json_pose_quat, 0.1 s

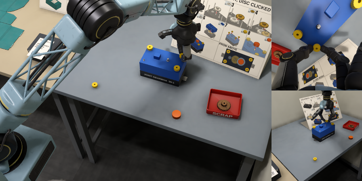R 749 -384 118, 0 0 -100, 82 58 0, 19, tips 0 -22 175, 30 124 158, 0 20 177, -30 126 155. Base. Camera -259 -683 1291, 52 28 -80, 39 -92 -6
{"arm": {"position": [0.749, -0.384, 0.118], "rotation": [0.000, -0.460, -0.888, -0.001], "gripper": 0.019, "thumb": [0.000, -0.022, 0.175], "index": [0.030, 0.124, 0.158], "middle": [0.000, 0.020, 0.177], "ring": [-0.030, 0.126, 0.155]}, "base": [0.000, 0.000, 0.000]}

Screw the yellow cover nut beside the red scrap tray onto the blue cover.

{"arm": {"position": [0.749, -0.383, 0.118], "rotation": [0.000, -0.631, -0.776, -0.001], "gripper": 0.004, "thumb": [0.000, -0.013, 0.173], "index": [0.030, 0.124, 0.157], "middle": [0.000, 0.006, 0.172]}}
